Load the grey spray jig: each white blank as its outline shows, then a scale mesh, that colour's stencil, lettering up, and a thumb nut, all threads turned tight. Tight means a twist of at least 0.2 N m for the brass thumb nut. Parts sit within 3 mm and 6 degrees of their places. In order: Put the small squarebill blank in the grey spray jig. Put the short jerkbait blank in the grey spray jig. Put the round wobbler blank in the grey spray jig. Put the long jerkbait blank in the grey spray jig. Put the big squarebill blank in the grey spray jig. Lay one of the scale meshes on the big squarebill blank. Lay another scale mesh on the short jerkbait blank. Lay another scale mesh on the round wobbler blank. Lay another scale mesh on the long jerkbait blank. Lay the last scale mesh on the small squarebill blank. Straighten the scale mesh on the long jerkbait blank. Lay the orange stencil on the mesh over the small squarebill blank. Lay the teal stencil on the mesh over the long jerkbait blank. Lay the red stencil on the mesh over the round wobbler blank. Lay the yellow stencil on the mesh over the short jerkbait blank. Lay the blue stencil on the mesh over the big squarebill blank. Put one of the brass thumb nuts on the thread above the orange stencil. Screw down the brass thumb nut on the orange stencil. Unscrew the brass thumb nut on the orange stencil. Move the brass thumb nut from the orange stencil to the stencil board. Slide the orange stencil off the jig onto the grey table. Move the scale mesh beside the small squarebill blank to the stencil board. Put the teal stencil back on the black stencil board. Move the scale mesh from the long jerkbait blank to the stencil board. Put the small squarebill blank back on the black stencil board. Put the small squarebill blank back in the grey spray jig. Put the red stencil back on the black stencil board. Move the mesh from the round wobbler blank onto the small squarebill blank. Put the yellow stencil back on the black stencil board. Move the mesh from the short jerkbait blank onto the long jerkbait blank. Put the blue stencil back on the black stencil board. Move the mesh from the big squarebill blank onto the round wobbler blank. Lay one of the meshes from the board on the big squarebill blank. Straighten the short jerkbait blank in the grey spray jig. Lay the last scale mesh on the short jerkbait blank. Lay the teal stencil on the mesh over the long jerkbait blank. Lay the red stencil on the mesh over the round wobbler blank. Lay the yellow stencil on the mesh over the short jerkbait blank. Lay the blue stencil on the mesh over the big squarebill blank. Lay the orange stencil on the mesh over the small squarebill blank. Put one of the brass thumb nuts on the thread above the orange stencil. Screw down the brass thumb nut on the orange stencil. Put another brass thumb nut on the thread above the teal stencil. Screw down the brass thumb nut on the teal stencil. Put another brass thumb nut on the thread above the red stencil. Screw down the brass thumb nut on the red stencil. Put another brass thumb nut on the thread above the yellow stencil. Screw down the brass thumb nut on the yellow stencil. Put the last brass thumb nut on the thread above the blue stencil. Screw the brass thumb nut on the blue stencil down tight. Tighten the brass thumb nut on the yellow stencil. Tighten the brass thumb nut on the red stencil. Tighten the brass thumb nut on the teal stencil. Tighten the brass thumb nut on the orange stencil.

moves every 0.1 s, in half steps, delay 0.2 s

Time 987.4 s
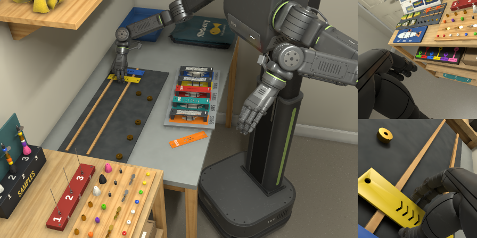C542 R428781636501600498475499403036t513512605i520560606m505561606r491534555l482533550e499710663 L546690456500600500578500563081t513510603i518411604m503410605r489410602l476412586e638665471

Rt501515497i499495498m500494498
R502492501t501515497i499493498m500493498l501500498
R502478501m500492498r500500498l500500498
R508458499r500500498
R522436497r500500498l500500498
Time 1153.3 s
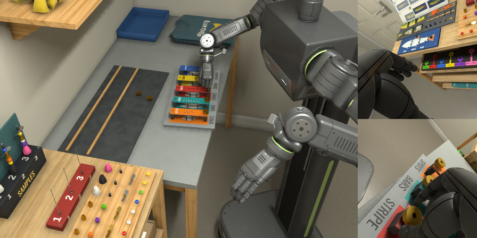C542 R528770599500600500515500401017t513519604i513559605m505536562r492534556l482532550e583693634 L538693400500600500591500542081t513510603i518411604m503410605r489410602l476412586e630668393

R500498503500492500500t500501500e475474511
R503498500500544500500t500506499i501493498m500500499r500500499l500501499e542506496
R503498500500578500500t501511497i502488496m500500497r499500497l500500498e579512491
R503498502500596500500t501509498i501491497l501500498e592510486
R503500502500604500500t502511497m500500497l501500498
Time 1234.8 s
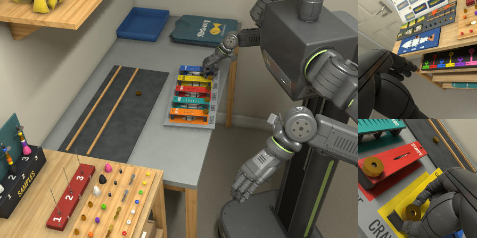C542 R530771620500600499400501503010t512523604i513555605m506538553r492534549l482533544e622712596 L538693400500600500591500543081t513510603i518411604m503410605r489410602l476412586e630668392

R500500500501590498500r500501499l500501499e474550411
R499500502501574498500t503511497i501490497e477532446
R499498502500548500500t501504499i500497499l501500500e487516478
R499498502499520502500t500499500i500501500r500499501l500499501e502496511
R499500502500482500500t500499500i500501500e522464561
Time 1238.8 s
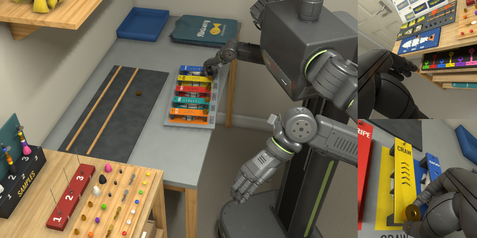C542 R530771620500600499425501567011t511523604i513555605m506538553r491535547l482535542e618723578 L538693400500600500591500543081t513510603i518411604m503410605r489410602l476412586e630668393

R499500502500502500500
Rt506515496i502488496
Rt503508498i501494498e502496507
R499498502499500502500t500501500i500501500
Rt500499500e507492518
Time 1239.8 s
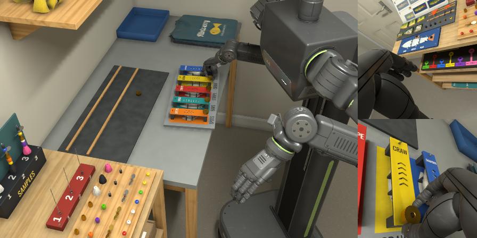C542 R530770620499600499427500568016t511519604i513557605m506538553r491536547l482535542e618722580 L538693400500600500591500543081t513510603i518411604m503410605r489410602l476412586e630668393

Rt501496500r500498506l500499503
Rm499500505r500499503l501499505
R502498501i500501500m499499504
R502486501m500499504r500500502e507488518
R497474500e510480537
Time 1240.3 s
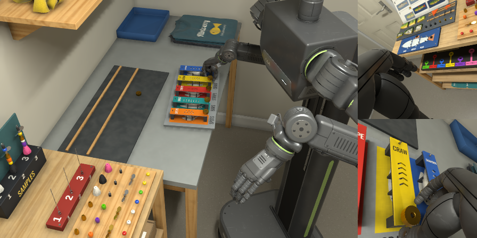C542 R530770620499600499427500568024t512514604i513564605m505537560r492534552l482533548e618722580 L538693400500600500591500543081t513510603i518411604m503410605r489410602l476412586e630668393

R480466500m500500501l500500501e500482557
R455464497500498500500r500500502l500500501e478490573
R414474492500494500500e440504592
R379484486500490500500e402524587
R353494481500488500500r500500501e369540570
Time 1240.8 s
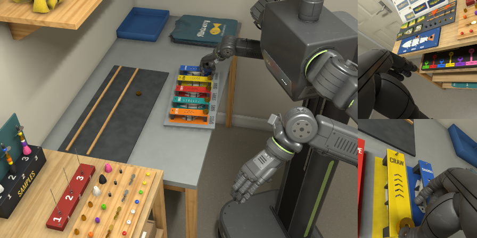C542 R523764619499600499426500567024t512514604i513565605m505537562r492534555l482533550e615720592 L538693400500600500591500542081t513510603i518411604m503410605r489410602l476412586e630668393

R341498480500486500500
R337498479500484500500
R337496479500482500500
R338496478500482500500
R339498479502482501500
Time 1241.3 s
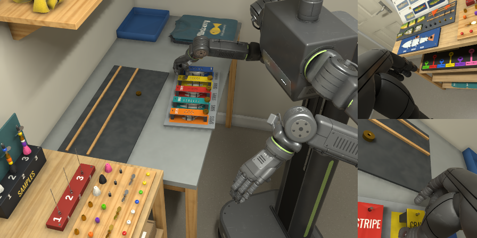C542 R490764614500600499419501559024t513514604i513565605m505537562r492534555l482533550e584728603 L537693400500600500591500542081t513510603i518411604m503410605r489410602l476412586e630668393

R339504479502484501500
R342510478500486503500
R364526479500488503500
R393540483500490503500
R435548490
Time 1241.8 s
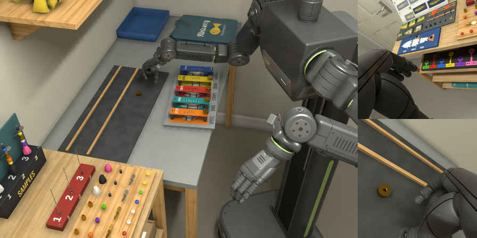C542 R456766609501600500413501550024t513514604i513565605m505537562r492534556l482533550e552727601 L537693400500600500591500543081t513510603i518411604m503410605r489410602l476412586e630668393

R470546493
R492532497499498502500
R501518498
hold
hold
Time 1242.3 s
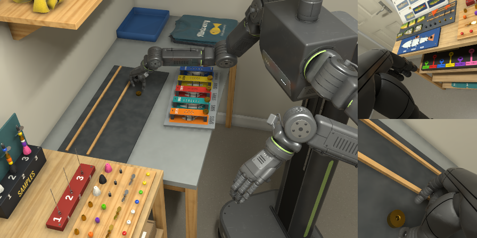C542 R448774608500600500412501547024t513514604i513565605m505537562r492534556l482533550e544726597 L538693400500600500591500543081t513510603i518411604m503410605r489410602l476412586e630668393

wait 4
R503498500
hold
R503498500
hold
hold
R498502499
R496506495
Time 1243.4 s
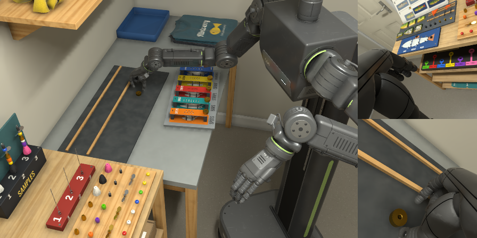C542 R448774608500600500412500547024t513514604i513565605m505537562r492534556l482533550e544726597 L537693400500600500591500543081t513510603i518411604m503410605r489410602l476412586e630668393

R496512495
R500516497
R502524501
R502528501
R502526501
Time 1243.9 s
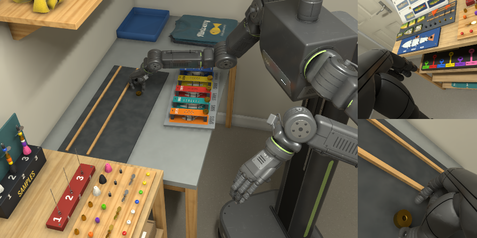C542 R448777607500600499412501547024t513514604i513565605m505537562r492534556l482533550e543726595 L537693400500600500591500542081t513510603i518411604m503410605r489410602l476412586e630668393

R502520501t500503500i500498500
R502512501t500505500i500496500
R502504501499500502500t500505500
Rt500504500i500496500
Rt500504500i500496500
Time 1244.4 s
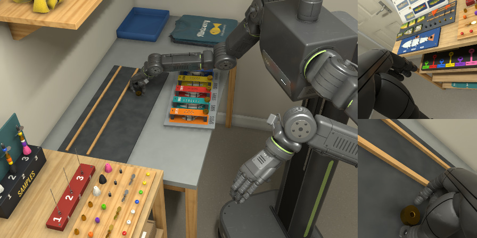C542 R448781607500600499412500547019t513518604i513562605m505537562r492534556l482533550e543726594 L537693400500600500591500543081t513510603i518411604m503410605r489410602l476412586e630668393

R502500501t500504500i500496500
Rt500504500i500496500
Rt500504500i500496500
Rt500502500i500496500
Ri500499500
Rt500506498i500495498m500500499r500500499l500500499
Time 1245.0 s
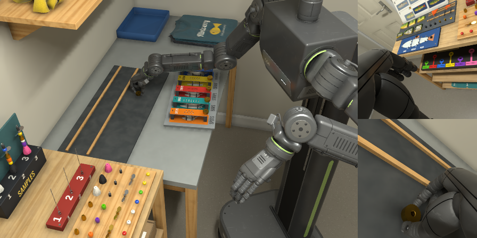C542 R448781607500600499412500547012t513522605i513557605m505537562r492534556l482533550e543726594 L537693400500600500591500543081t513510603i518411604m503410605r489410602l476412586e630668393

R502492501t501511497i501491497m500500497r500500497l501500498
R502476501t501512497i501489497
R509456504500492500500m500500497l501500498
R521436508500480500500m500500497r500500498l501500498
R543430516500466500500i502489497r500500498e552482568
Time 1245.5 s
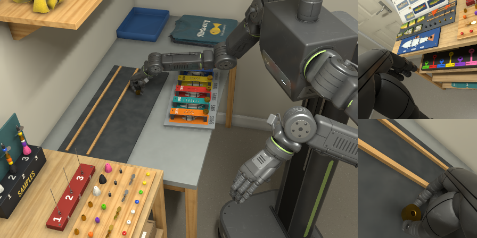C542 R448778607500600499411500546010t513524604i512556605m505537559r492534553l483533548e544726596 L537693400500600500591500543081t513510603i518411604m503410605r489410602l476412586e630668393

R567434527499454502500m500500497r500500498l500500498e574472589
R585448533500444500500
R594462534500438500500m500500498r500500498l500500498
R595474533498434499500m500500498r500500498
R594484531498434499500
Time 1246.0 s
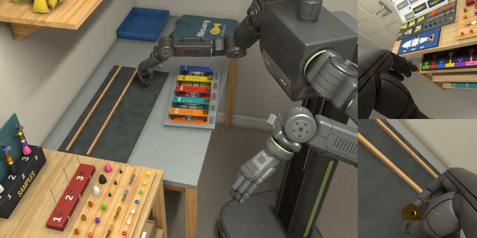C542 R461766613500600500401500515010t513524604i513556605m505537555r492534550l482533545e559720613 L538693400500600500591500542081t513510603i518411604m503410605r489410602l476412586e630668393

R591488532498432499500
R588492532500432500500m500501499r500501499l500501499
R587494534500432500500
R585496533500432500500
R585498533499430502500
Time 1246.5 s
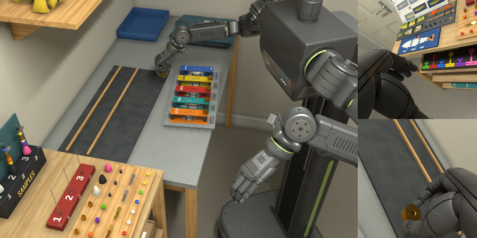C542 R480763619500600500406500466010t513524604i513556605m505538553r492534548l482533544e574707627 L537693400500600500591500542081t513510603i518411604m503410605r489410602l476412586e630668393

R585498533499430502500r499501499l500501499
R585498533499430502500
R586498531500430500500
R590498533500430500500e516476512
R591500535498432499500e512458521
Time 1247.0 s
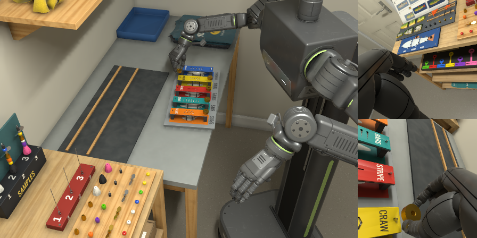C542 R498763626500600500435500424010t513524604i513556605m505538553r491535547l482535543e581702630 L537693400500600500591500543081t513510603i518411604m503410605r489410602l476412586e630668393

R593500536498434499500e510444527
R597500537500436500500e513442527
R600500536500438500500e515442523
R602498537500442500500e520452517
R594500534500452500500e518462513
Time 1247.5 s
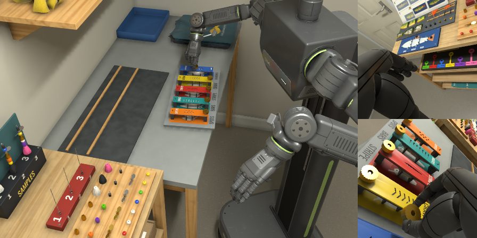C542 R518763634499600500478500403010t513524604i513556605m505538553r491535547l482535543e585692635 L537693400500600500591500542081t513510603i518411604m503410605r489410602l476412586e630668393

R578502530500464497500e516464509
R555510520501476498500e503474510
R529518511
R512520504
hold
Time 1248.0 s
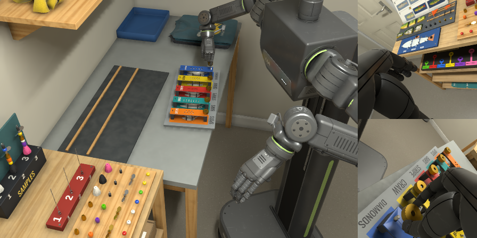C542 R533765639499600500503500400010t513524604i513556605m505538553r491535547l482535543e587685637 L538693400500600500591500543081t513510603i518411604m503410605r489410602l476412586e630668393

hold
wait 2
R501502498
R501504498498500499500
R500508500
R500508500
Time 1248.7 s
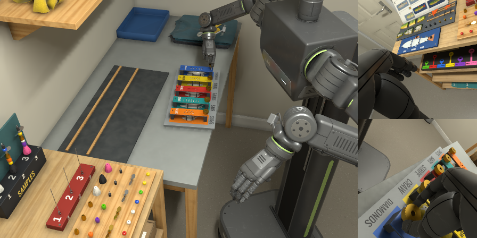C542 R533767639500600500504500400010t513524604i513556605m505538553r491535547l482535543e586686637 L538693400500600500591500542081t513510603i518411604m503410605r489410602l476412586e630668393

R501508498
R501508498
R501508498
R500506500
R500504500
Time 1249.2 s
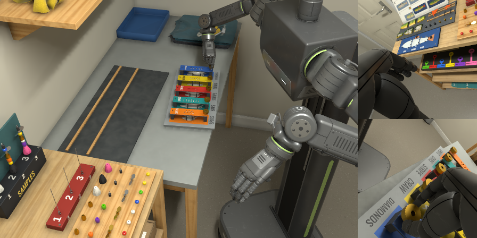C542 R533769639500600499504499400010t513524604i513556605m505538553r491535547l482535543e585687636 L538693400500600500591500543081t513510603i518411604m503410605r489410602l476412586e630668393

R500502500500504500500
R502500501500520500500
R503500500500540500500
R503500500500564500500e552504486
R503500500500582500500e571514475
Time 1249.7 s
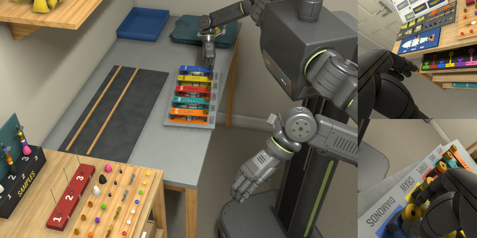C542 R533769639500600499497499400010t512524604i513556605m505538553r491535547l482535543e587688636 L537693400500600500591500543081t513510603i518411604m503410605r489410602l476412586e630668392

R503500500500592500500e586538454
R503500500500594500500e592568429
R503500500500596500500e587588408
R503500500500598500500e577580405
R503500500501598498500
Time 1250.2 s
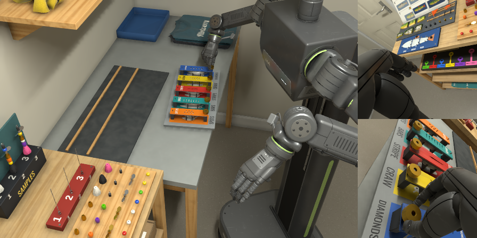C542 R533769639500600499440500420010t512524604i513556605m505538553r491535547l482535543e604697625 L538693400500600500591500543081t513510603i518411604m503410605r489410602l476412586e630668393

R501500498501596498500
R501500498502596501500
R501500498502596501500
R502500497502596501500
R502500497502596501500e521552414
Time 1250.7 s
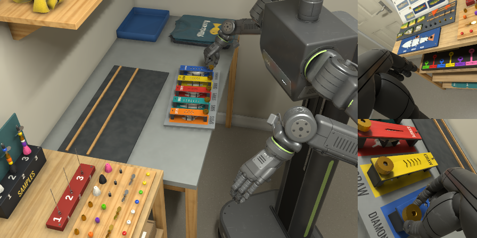C542 R533769639501600500402501479010t511524604i513556605m505538553r491535547l482535543e617705611 L538693400500600500591500543081t513510603i518411604m503410605r489410602l476412586e630668392

R500500497502596501500
R500500497502596501500
R500500497500586500500t504509498r500501499
R501500498500570500500
R501500498501544498500
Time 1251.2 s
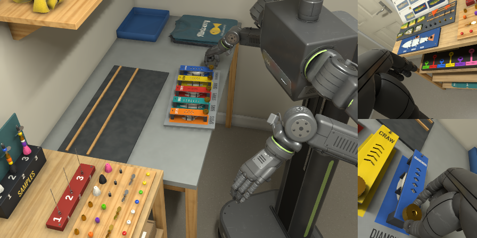C542 R533769639500600499412500547010t511525604i513557605m505538553r491535547l482535543e617719590 L538693400500600500591500543081t513510603i518411604m503410605r489410602l476412586e630668393

R501502498501522498500
hold
hold
hold
R499500502t502507498i501491498
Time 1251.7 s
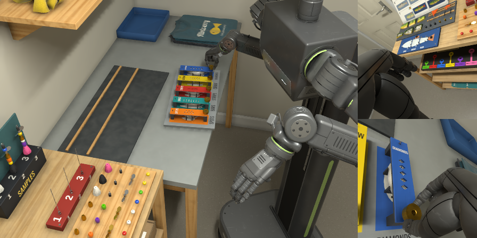C542 R533769639500600500427500569010t513525604i513557605m505538553r491536547l482535542e614724583 L538693400500600500591500542081t513510603i518411604m503410605r489410602l476412586e630668393

R496500505497494500500t500502499i500497499e508488523
R496500505500474500500t500499500i500501500e526460556
R498502503500448500500t500499500i500502500
R499502502501416498500t500499500i500503500e537414604
R502502501498394499500t500499500i500503500e516430596
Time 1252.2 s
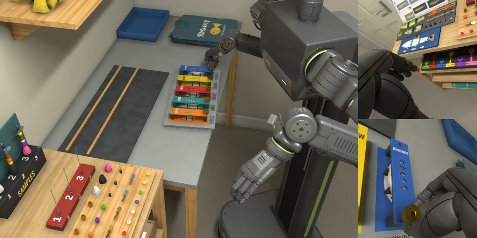C542 R533769639500600500422500562013t513522605i513557605m505538553r491536547l482535542e617719591 L538693399500600500591500542081t513510603i518411604m503410605r489410602l476412586e630668393

R500500503498380499500t500494500i500506500m500500501r500499501l500500501e491452583
R497498500499374502500t500494500i500504500m500499504l500499503e471464580
R496496499499372504500m500500505r500500504l500499505
R498496499498372503500m500500505r500499503
R498496499498372503500m500500505r500499506l500500502
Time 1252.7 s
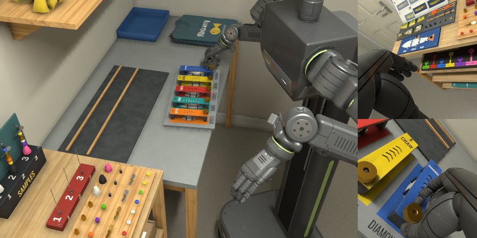C542 R533770639502600500401502488021t513517605i513563605m505537555r491535548l482534544e615708610 L538693400500600500591500542081t513510603i518411604m503410605r489410602l476412586e630668393

R498496499498372503500t500504500i500498500m500499505r500499505l501499503e417462586
R497496500498372503500t500506500i500496500l501499503e405436596
R497498500497374500500r500500502e392416599
R500498500498388499500t500505500i500496500e397416583
R500498500498412499500t500499500i500496500e413436558
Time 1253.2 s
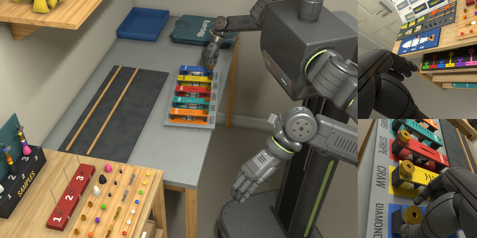C542 R533770639500600500451500413016t513520605i513561605m505536562r492534555l482533550e598697628 L538693400500600500591500542081t513510603i518411604m503410605r489410602l476412586e630668393

R500496500500464500500i500496500
R500498500500516500500i500496500
R503498500500560500500t500505499i500498500
R503498500500588500500t500511498i501493498m500500498r500500498l500500498e577528462
R503498500500602500500t501517496i502488496m500500497e592554439
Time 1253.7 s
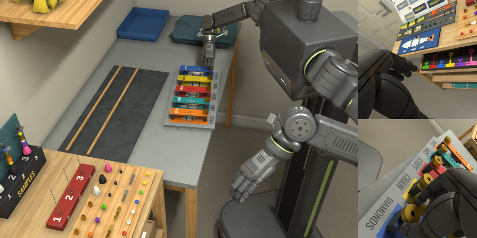C542 R533770639500600500484500401014t513520605i513556605m505536563r492534555l482533550e592690634 L537693400500600500591500542081t513510603i518411604m503410605r489410602l476412586e630668393

R500500500500608500500t502516496i502488496r500500497l501500498e594578413
R500498500500610500500t503515496i501488496m500500497l501501498e585592394
R500500500500610500500m500500497r500500498e573576394
R500500500502610501500t504515496i501488496r500500498l500500498e564542416
R502500501502610501500m500500497r500500498l500500498
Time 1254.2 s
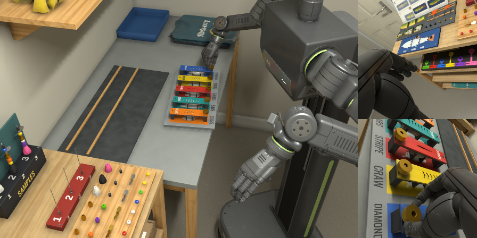C542 R533770639501600500421501439010t511523604i513555605m505536559r492534553l483533547e610704617 L538693400500600500591500543081t513510603i518411604m503410605r489410602l476412586e630668392

R500498503502610501500
R499498502500608503500m500500497r500500498l500501498e530546415
R499500502500608503500
R499500502502606501500
R499500502502596501500t504514496m500501499r500501498l500501499
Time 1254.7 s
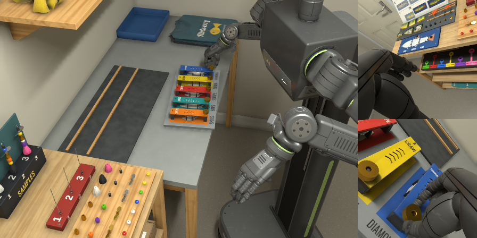C542 R533770639501600499401501515010t512524604i513555605m505537555r492534550l482534545e619712600 L538693400500600500590500543081t513510603i518411604m503410605r489410602l476412586e630668393

R499498502501580498500t502511497i501490497r500501499
R499500502500552500500t500504499i500497499m500500499r500500501
R499500502500522500500t499500500i500501500m500499501r500499501l500499501e492510487
R499500502500484500500t500499500i500502500e523468539
R499500502501450498500t501499500i500502500
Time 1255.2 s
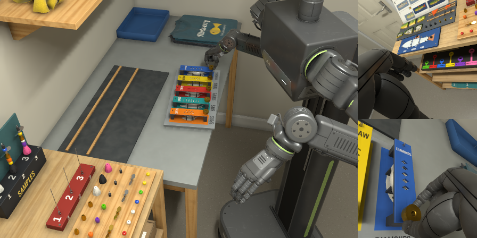C542 R533770639500600499426500567011t512522604i513555604m505537553r492534549l482535543e613724584 L538693400500600500591500542081t513510603i518411604m503410605r489410602l476412586e630668393

R502502501500416500500t501499500i500503500e543410611
R502502501498394499500t501494500i500505501m500500501r500500501e523422604
R502500501498380499500m500500504r500500502l501499502e492452581
R500498500499374502500m500500505r500501504l501498502e470470572
R497496500498372503500t500499500i500502500m500500505l500499504
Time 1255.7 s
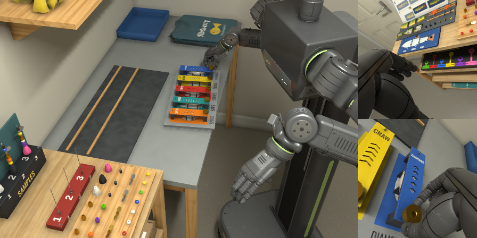C542 R533770639502600500403502525018t512518605i513560605m505536555r492533550l482534544e619711602 L538693400500600500591500543081t513510603i518411604m503410605r489410602l476412586e630668393

R496496499496372505500m500500504r500500503l500500503
R497496500498372503500
R498496499498370503500t500504500i500497500m500501502r500500502l500500502e420454592
R498496499498370503500t500506500i500495500e409426604
R498496499497374500500t500506500i500495500e398412601
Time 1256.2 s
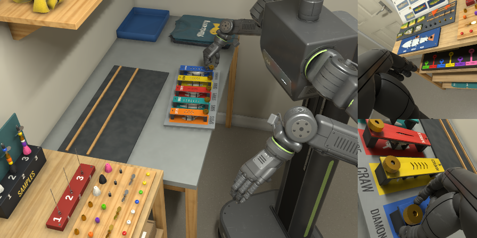C542 R533770639501600500422501437021t513516605i513563605m505536561r492534554l482533549e606704619 L538693400500600500591500542081t513510603i518411604m503410605r489410602l476412586e630668393

R500498500497390500500t500505500i500495500e401420581
R500498500497414500500t500502500i500499500e413436558
R500498500498464499500t500506499i500495499m500500499r500500499l501501499
R500496500500516500500t500511497i501491497m500500497r500500497l501501498
R503498500500562500500t501515495i502487496
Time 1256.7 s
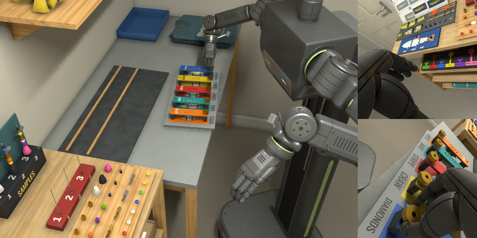C542 R533770639500600500491500400014t513521605i513557605m505537562r492534555l482532550e588689635 L537693400500600500591500542081t513510603i518411604m503410605r489410602l476412586e630668393

R503498500500588500500m500500497l500500498e576526464
R503498500500602500500t502515496i501488497m500500497r500500498l500500498e591550440
R500496500500608500500t503515496r500500498e594572415
R500498500500610500500m500500497r500500498l501500498e588580401
R500498500500610500500t504514496i502487496r500500498
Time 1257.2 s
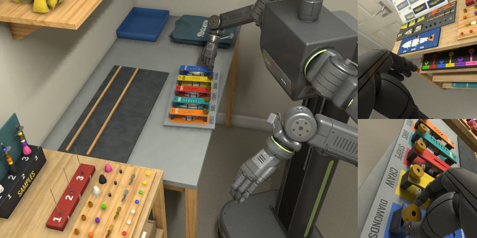C542 R533770639501600500445500417010t511523604i513555605m506537558r492534552l482533547e603696626 L538693400500600500591500543081t513510603i518411604m503410605r489410602l476412586e630668393

R500498500502610501500e569540419
R500498500502610501500m500500498r500500498l500500498
R500498500502610501500e548532424
R500498500502610501500
R500498500502610501500m500501498r499501499l500501499e509574393
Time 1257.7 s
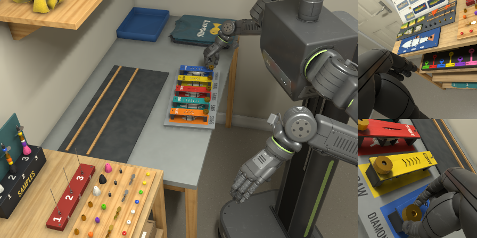C542 R533770639501600500401501483010t512523604i513555605m506537555r492534549l483533544e617706610 L538693400500600500591500543081t513510603i518411604m503410605r489410602l476412586e630668392

R500498500502608501500
R499498502502596501500
R500498500502580501500
R500498500501552498500r500501499l500501499
R500498500501526498500
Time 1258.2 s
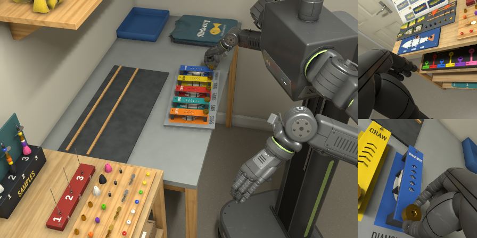C542 R533770639500600499417500555011t513523604i513555605m506538552r491535548l482534543e615722588 L538693400500600500591500543081t513510603i518411604m503410605r489410602l476412586e630668392

hold
hold
hold
hold
hold
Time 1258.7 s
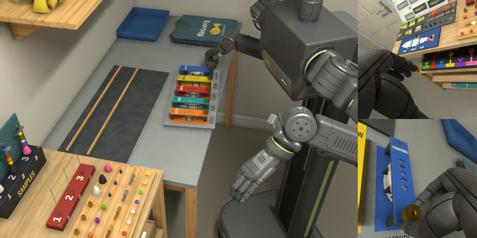C542 R533770639500600500427500568011t513523604i513555605m506538552r491536547l482535542e613725584 L538693400500600500591500543081t513510603i518411604m503410605r489410602l476412586e630668393

R497498500
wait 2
R497498500499500502500t502511497i502490497
R497498500499496502500t501504499i501497499e511486518
R497498500499476502500t500499500i500501500e529460551
R497498500500448500500t500499500
R500500500501418498500t501499500i500503500e539416603
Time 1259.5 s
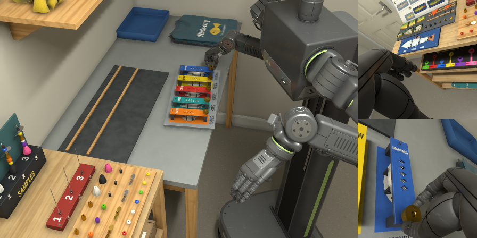C542 R533770639500600499424500565013t512521604i513555605m506538552r491536547l482535542e615722587 L538693400500600500591500542081t513510603i518411604m503410605r489410602l476412586e630668392

R503502500498394499500t501499500i500503500e518426597
R503500502498382499500t500495500i500506500m500500502r500500501l500499501e492450581
R500498503499376502500i500505500m500499505r500498503l501498502e470466578
R497496500499372504500i500504500r500499505l500499503
R498496499498372503500m500500505r500499503l500499503
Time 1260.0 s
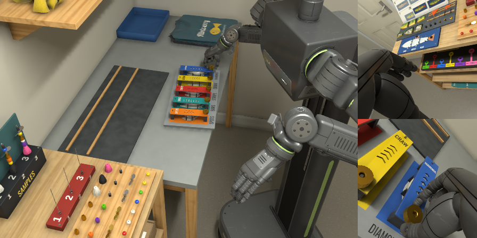C542 R533770639502600500400502497020t513517605i513561605m506538554r492535548l482534543e617709606 L538693400500600500591500543081t513510603i518411604m503410605r489410602l476412586e630668393

R498496499498372503500m500500505r500500502l500499505
R498498499496372502500t500504500i500499501m500499505r500500504l501499505e418458588
R498498499496372502500t500506500i500496501r500500504e407436596
R500498500497376500500i500496500e397412600
R502496501500390500500t500505500i500494500e398414584
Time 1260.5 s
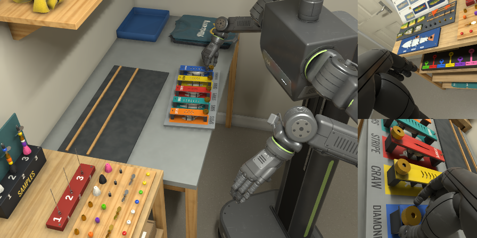C542 R533770639500600500443500418018t513518605i513561606m506536562r492534554l482532550e602701624 L538693400500600500591500542081t513510603i518411604m503410605r489410602l476412586e630668393

R502496501500414500500t499503499i500496499e416436557
R502498501498464499500t500508498i501492498m500501498r500500499l500500498
R503498500498516499500t501512497i502489497m500500497r500500497
R503498500500560500500
R503498500500588500500t501512497i501489497m500500497l501500498e577528462
